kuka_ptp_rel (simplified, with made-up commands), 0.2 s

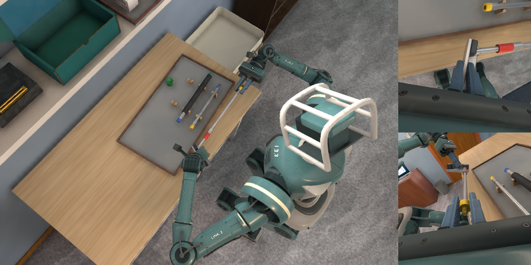R joints 21 49 -14 108 -57 76 -50, 400 -160 186, -4 96 -26, 97 -2 -24, 18. L joints 63 71 -65 133 -93 67 45, 365 175 125, 18 -44 -88, -28 -88 39, 7. Torso joints 296. Base. Camera 149 535 1420, 20 -32 -93, -78 -62 5

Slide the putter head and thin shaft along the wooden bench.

R: PTP_REL {A1 1.55, A2 2.85, A3 -3.59, A4 -0.29, A5 2.95, A6 -2.55, A7 19.21}
R: GRIP(12.7)
L: GRIP(0.0)
